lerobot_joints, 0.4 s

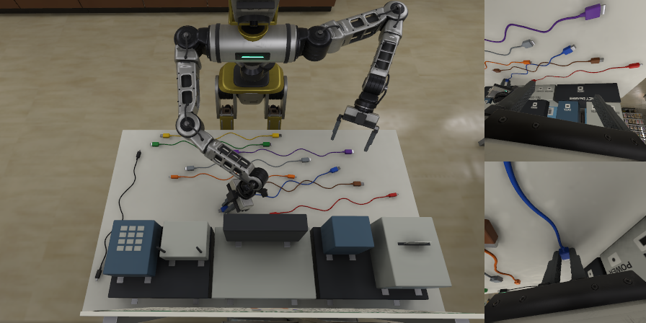R joints 69 1 -88 58 43 -101 125, 541 -91 818, 22 -53 -82, 92 39 0, 17. L joints 80 116 -91 139 83 -38 -1, 337 355 963, 63 -24 -74, 41 91 6, 110. Torso joints 394. Base. Camera 861 -16 1864, -44 -2 -90, -2 100 -1
{"right_j1.pos": 69.2, "right_j2.pos": 1.5, "right_j3.pos": -87.9, "right_j4.pos": 58.1, "right_j5.pos": 42.8, "right_j6.pos": -101.0, "right_j7.pos": 124.8, "right_grip.pos": 15, "left_j1.pos": 80.5, "left_j2.pos": 116.4, "left_j3.pos": -91.3, "left_j4.pos": 139.1, "left_j5.pos": 82.9, "left_j6.pos": -37.9, "left_j7.pos": -1.4, "left_grip.pos": 100, "t1.pos": 394.5, "forward.pos": 0.0, "left.pos": 0.0, "turn_left.pos": 0.0}

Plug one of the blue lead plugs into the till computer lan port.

{"right_j1.pos": 72.5, "right_j2.pos": 5.5, "right_j3.pos": -89.4, "right_j4.pos": 67.5, "right_j5.pos": 44.5, "right_j6.pos": -101.2, "right_j7.pos": 121.5, "right_grip.pos": 0, "left_j1.pos": 80.5, "left_j2.pos": 116.4, "left_j3.pos": -91.3, "left_j4.pos": 139.1, "left_j5.pos": 82.9, "left_j6.pos": -38.0, "left_j7.pos": -1.4, "left_grip.pos": 100, "t1.pos": 394.3, "forward.pos": 0.0, "left.pos": 0.0, "turn_left.pos": 0.0}
